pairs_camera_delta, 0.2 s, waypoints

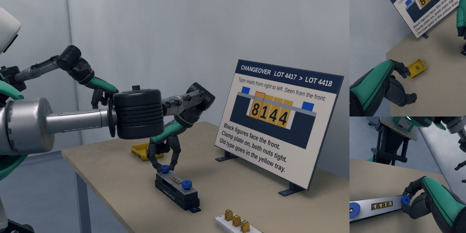R -27 139 1163, 5 96 27, -99 2 13, 17, tips 14 30 124, 25 63 126, 5 63 125, -10 40 62, -21 39 56. L -214 -3 1338, 4 97 26, -87 16 -47, 51, tips 15 -14 124, 23 -80 126, 6 -79 125, -10 -40 66, -21 -39 59. Base. Camera 511, -4 -96 -27

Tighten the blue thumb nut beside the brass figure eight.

R: position x=+0 y=-1 z=+0 rotation rx=+2.1 ry=+31.2 rz=+8.9 grip=-15 thumb thumb_x=+4 thumb_y=+26 thumb_z=-10 index index_x=-3 index_y=-15 index_z=-6 middle middle_x=+0 middle_y=-12 middle_z=-6 ring ring_x=+0 ring_y=+0 ring_z=-3 little little_x=+1 little_y=+0 little_z=-1 | L: position x=+0 y=+0 z=+0 grip=+1 thumb thumb_x=+0 thumb_y=+0 thumb_z=+0 ring ring_x=+0 ring_y=+0 ring_z=+0 little little_x=+0 little_y=+0 little_z=-1 | base forward=+0 left=+0 turn_left=+0.0
